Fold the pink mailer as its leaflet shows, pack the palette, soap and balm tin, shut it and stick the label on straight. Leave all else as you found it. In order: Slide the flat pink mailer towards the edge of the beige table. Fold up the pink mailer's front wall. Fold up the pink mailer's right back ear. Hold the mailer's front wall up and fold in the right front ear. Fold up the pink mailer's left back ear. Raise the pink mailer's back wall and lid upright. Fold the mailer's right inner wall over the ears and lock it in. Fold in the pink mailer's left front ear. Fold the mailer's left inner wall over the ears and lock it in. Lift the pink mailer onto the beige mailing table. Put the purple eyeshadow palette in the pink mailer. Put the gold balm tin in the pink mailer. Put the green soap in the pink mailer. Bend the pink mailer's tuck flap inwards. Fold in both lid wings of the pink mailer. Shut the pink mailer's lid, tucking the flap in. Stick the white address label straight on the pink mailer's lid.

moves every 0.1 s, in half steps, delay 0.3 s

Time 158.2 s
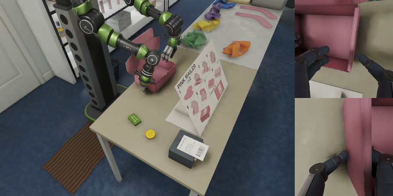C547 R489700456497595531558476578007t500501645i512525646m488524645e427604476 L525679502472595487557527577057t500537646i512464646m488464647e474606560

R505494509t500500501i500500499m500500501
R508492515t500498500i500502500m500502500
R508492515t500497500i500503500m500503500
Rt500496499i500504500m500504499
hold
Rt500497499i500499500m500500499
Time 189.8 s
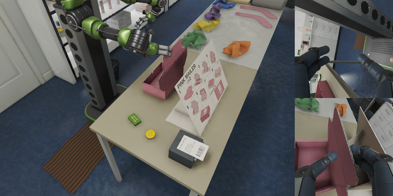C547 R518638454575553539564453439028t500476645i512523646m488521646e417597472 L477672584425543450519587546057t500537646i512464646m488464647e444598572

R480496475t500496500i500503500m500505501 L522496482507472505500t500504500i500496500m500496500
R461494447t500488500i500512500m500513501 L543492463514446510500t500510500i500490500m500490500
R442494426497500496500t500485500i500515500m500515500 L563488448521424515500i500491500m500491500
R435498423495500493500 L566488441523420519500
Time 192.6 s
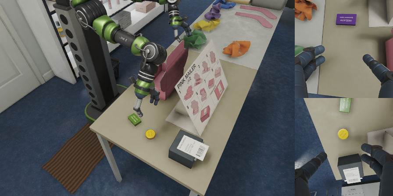C547 R493654381504600497564500577067t500457646i512542647m488542647e437585452 L555661526549586488452515414076t500547646i512455646m488455647e456599579

L574482456486420530500
L574482456485420531500
L574482458485420531500
L575482460483420531500
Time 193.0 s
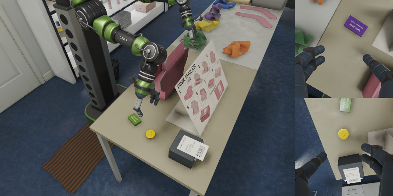C547 R493655381504600497563500577067t500457646i512542647m488542647e437585452 L568659519534594503496505400076t500547646i512455646m488455647e472598572

L573484462482420529500
L573484462480420529500
L571484463480422527500
L566482468480426525500
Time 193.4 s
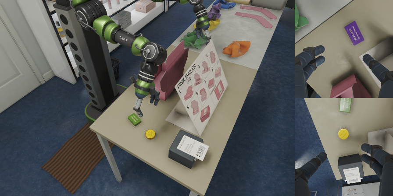C547 R493655381504600497564500577067t500457646i512542647m488542647e437585452 L579657512517598506536500407076t500547646i512455646m488455647e484595565

L545486477487448518500
L522492488491472509500
L504496497
hold
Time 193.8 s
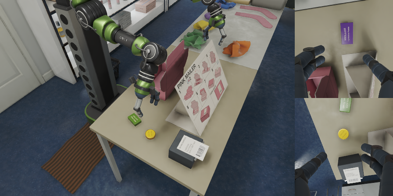C547 R493655381504600497564500577067t500457646i512542647m488542647e437585452 L591655506499600498573500432076t500547646i512455646m488455647e500587558

hold
hold
hold
hold
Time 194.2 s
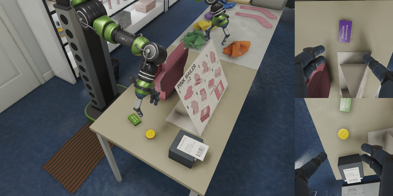C547 R493655381504600497564500577067t500457646i512542647m488542647e437585452 L593654505497600496578500437076t500547646i512455646m488455647e503585556

hold
L496496503
hold
hold
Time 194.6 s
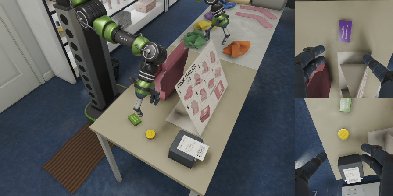C547 R493655381504600497564500577067t500457646i512542647m488542647e437585452 L593654505497600496578500437076t500547646i512455646m488455647e503585556

hold
hold
R498502502 L498502500
R498510502e503508495 L498512500e505508495
R498526502e503524495 L498526500e506524497
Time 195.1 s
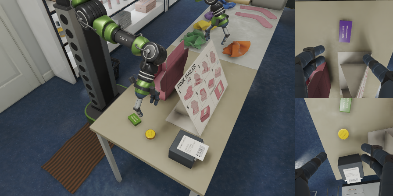C547 R493655381504600497564500577067t500457646i512542647m488542647e437585452 L592654505497600496578500437076t500547646i512455646m488455647e503585556

R498544500e503540495 L498544500e506540497
R498558500e505548495 L498558500e506548497
R498564500e505550495 L498564502e507550495
R498560502e505550495 L498560502e506550497
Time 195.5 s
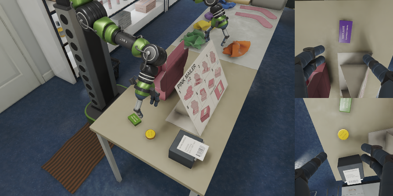C547 R493657381504600497564500577067t500457646i512542647m488542647e437586452 L592657505497600496578500437076t500547646i512455646m488455647e503586556

R498552502e504550497 L498552502e506550497
R498548502e504550497 L498548502e504550497
R496550503e504550497 L498550502e506550497
R498550500e503550495 L498550500e506550497
